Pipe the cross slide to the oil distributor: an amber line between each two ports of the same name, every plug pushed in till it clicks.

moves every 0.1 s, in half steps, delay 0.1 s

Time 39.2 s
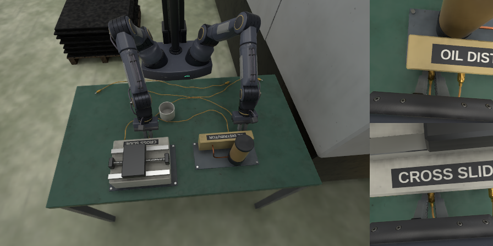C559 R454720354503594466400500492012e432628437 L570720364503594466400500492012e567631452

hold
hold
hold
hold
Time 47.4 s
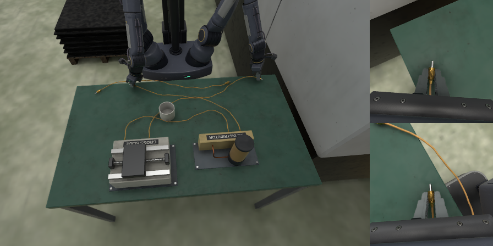C559 R420725449467594511532500595012e438602481 L612725463532594485457500409012e566605506

R506464456500470500500 L452464454500516500500
R508466449498464500500 L444466447500518500500
R509468445498462500500 L443468443500520500500
R509470445500460500500 L441468439500522500500
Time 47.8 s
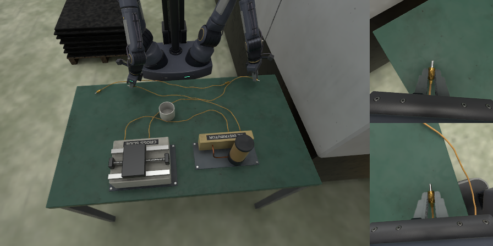C559 R421718439466594502507500600012e433601485 L602718452530594481446500416012e564605511

R511472445500460500500 L441470441500522502500
R511472445500460500500 L441474443500520502500
R511476445498462500500 L439478443500520500500
R511484445498462500500 L439484441500520500500
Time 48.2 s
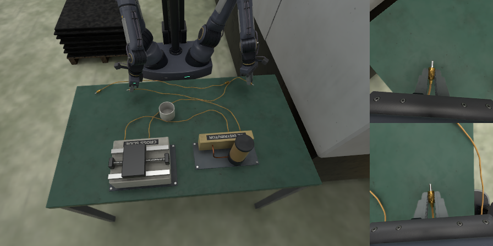C559 R424712426467594492478500598012e431601484 L589712439526594477433501425012e564605510

R511490443500462500500 L439490441500522500500
R511496441500460500500 L437496436498522500500
R511500445500462500500 L439500439498520500500
R513502443498460500500 L437500438500520502500
